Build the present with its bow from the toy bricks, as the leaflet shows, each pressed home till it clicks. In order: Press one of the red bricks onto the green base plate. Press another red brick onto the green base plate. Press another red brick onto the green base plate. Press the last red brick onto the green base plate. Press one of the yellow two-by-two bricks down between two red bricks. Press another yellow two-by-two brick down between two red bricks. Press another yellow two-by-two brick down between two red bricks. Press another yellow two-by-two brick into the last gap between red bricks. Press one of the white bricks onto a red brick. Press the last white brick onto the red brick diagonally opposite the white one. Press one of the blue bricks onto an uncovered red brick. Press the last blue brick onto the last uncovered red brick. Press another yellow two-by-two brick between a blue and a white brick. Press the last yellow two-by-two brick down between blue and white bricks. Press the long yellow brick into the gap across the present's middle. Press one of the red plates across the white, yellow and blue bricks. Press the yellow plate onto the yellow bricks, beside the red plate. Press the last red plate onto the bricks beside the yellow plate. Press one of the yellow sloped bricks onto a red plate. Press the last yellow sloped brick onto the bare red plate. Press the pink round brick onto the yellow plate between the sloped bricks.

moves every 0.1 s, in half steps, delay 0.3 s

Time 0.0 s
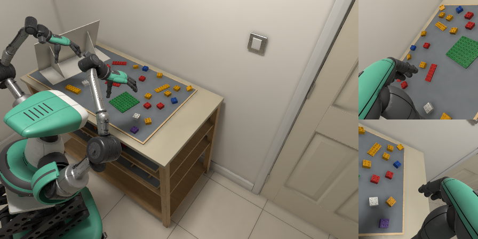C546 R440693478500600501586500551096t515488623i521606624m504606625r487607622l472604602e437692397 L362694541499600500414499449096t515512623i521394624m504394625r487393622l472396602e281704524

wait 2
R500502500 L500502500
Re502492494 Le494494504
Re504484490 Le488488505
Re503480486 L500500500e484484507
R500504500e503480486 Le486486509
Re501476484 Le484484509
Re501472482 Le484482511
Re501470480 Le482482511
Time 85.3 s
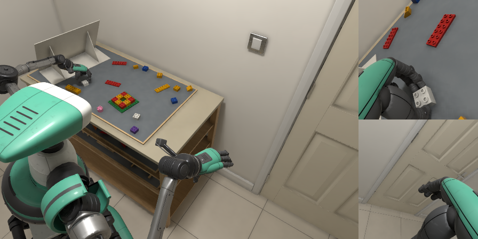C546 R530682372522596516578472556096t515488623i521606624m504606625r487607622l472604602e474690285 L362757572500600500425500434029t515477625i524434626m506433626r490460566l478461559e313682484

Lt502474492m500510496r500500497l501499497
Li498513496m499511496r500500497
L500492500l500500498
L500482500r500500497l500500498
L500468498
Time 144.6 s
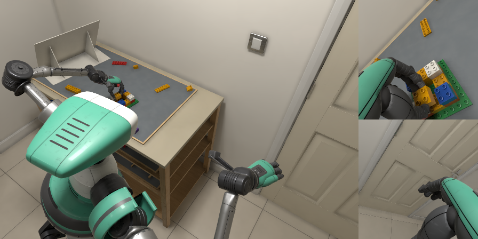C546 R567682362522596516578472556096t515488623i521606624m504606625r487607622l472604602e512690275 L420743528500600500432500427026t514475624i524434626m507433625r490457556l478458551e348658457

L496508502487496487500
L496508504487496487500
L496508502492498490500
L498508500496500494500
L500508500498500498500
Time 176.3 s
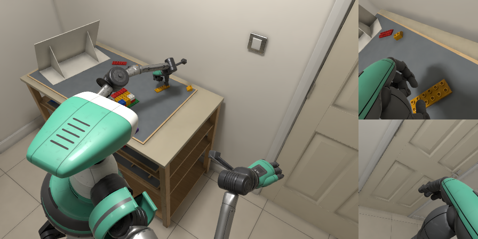C546 R567682362522596516578472556096t515488623i521606624m504606625r487607622l472604602e512690275 L480751564500600500560500420013t518472606i517433608m506456574r490460566l478461560e433684488

L490542500
L494526498
hold
hold
L500500500
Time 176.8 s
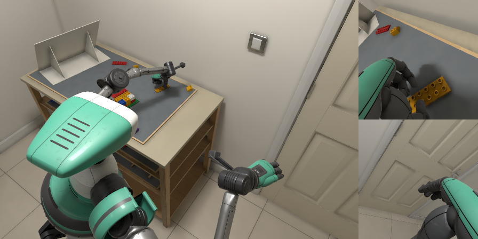C546 R567682362522596516578472556096t515488623i521606624m504606625r487607622l472604602e512690275 L478758565500600500561500421013t518472606i517433608m506456574r490460566l478461560e433687488

hold
hold
hold
hold
L500496498
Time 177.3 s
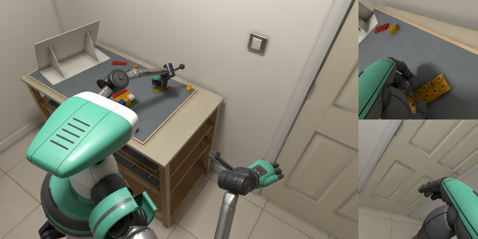C546 R567682362522596516578472556096t515488623i521606624m504606625r487607622l472604602e512690275 L478760565500600500561500421013t518472606i517433608m506456574r490460566l478461560e433687488

L500494500
L498488500
L498478500
L498460500
L498448500
L500452498
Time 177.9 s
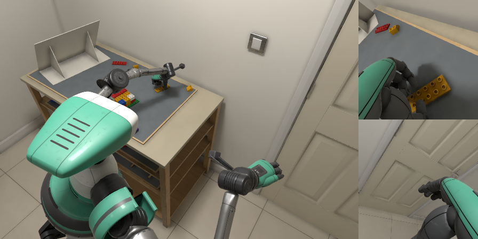C546 R567682362522596516578472556096t515488623i521606624m504606625r487607622l472604602e512690275 L478758565500600500561500421013t518472606i517433608m506456574r490460566l478461560e432686489

L500466498e498478496
L500484500
hold
hold
hold
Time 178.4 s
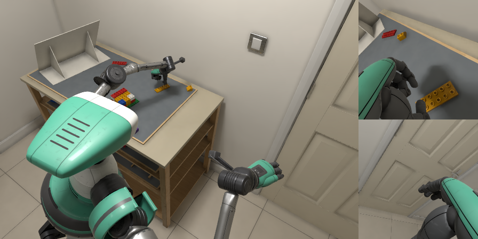C546 R567682362522596516578472556096t515488623i521606624m504606625r487607622l472604602e512690275 L478748564500600500561500421013t518472606i517433608m506456574r490460566l478461560e430681488

L498492496500504500500
L496486490502508500500
L493476480502514502500
L491468470504522502500
L488456462504530502500
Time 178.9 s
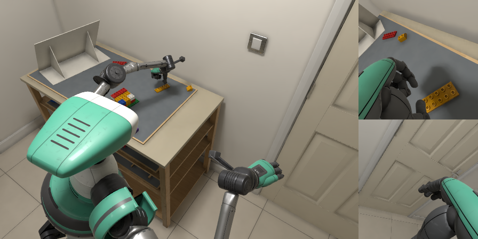C546 R567682362522596516578472556096t515488623i521606624m504606625r487607622l472604602e512690275 L478747564500600500559500419013t518472606i517433608m506456574r490460566l478461560e430680488

L486450457504534504500
L486448455504536504500
L488450452506536502500
L488450454506536502500
L486450455504536502500
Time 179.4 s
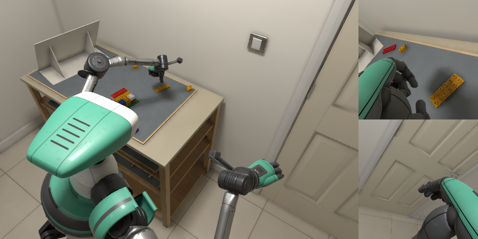C546 R567682362522596516578472556096t515488623i521606624m504606625r487607622l472604602e512690275 L475736555498600505538505408013t518472606i517433608m506456574r490460566l478461560e415668489

L486448455504536502500
L486448455506536502500
L486450455506536502500
L486450455504536502500
L484450455504536500500
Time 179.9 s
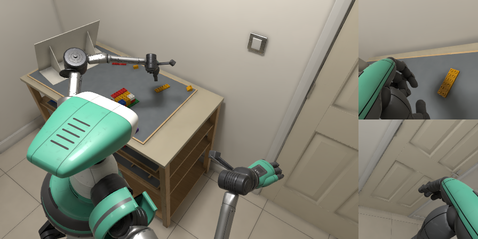C546 R567682362522596516578472556096t515488623i521606624m504606625r487607622l472604602e512690275 L472721542500599512502512401013t518472606i517433608m506456574r490460566l478461560e391662487

L486448455506536500500
L486448455506536498500
L486450455504536498500
L484450455504538498500
L486448457504538498500
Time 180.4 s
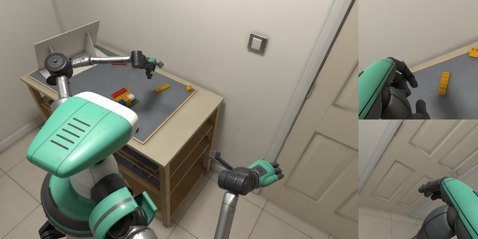C546 R567682362522596516578472556096t515488623i521606624m504606625r487607622l472604602e512690275 L468707530506598517469518406013t518472606i517433608m506456574r490460566l478461560e373670485

L486448457504536498500
L486448457506536498500
L486450455506536496500
L486450457504536496500
L486456461502532498500
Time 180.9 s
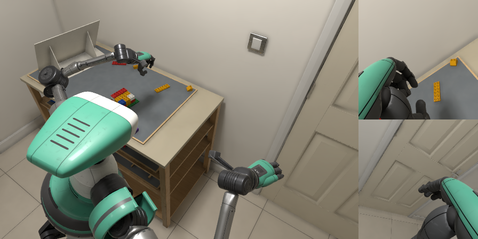C546 R567682362522596516578472556096t515488623i521606624m504606625r487607622l472604602e512690275 L465694518514597518440523423013t518472606i517433608m506456574r490460566l478461560e365686485

L489462468502528498500
L493472476502520498500
L495482486500512498500
L498492494
hold
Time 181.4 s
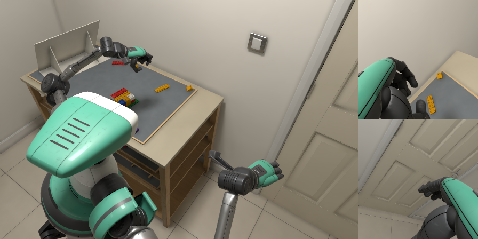C546 R567682362522596516578472556096t515488623i521606624m504606625r487607622l472604602e512690275 L463683509521596517424527442013t518472606i517433608m506456574r490460566l478461560e364693485

hold
L500500502
L496504510498496500500
L493512526494488498500
L488524543490480498500
L485534559486472499500e508528504
